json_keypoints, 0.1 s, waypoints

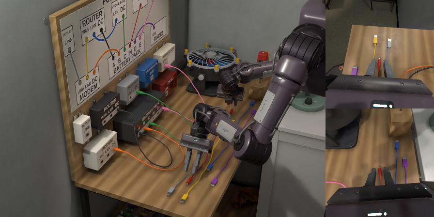R 477 -241 56, 14 -56 -82, -97 -24 0, 22. L 388 281 55, -7 57 -82, 99 12 0, 22. Base. Camera -268 1436 1085, 48 -72 -50, -83 -55 -1
{"right": {"points": [461.0, -173.6, 154.0, 497.5, -235.6, 55.8, 457.1, -245.6, 55.9]}, "left": {"points": [396.6, 212.9, 153.6, 408.7, 283.7, 55.3, 367.2, 278.7, 55.5]}, "base": [0.0, 0.0, 0.000]}

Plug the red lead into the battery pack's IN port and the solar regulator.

{"right": {"points": [461.3, -174.8, 143.6, 498.4, -236.2, 45.2, 458.1, -246.5, 45.2]}, "left": {"points": [397.1, 212.9, 143.9, 409.5, 283.7, 45.6, 368.1, 279.0, 45.8]}, "base": [0.0, 0.2, 0.000]}
